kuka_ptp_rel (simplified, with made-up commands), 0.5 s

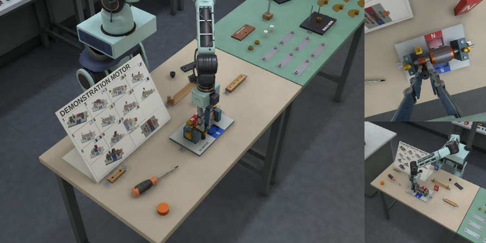R joints -24 65 -58 89 61 62 131, 573 -121 95, 0 0 -100, 3 100 0, 22. Torso joints 414. Base. Camera 1245 -1118 1301, -44 56 -71, 79 62 0

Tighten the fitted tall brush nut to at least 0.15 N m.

PTP_REL {A1 1.06, A2 -1.39, A3 2.07, A4 -0.16, A5 -2.19, A6 -1.25, A7 -11.39}
GRIP(37.3)
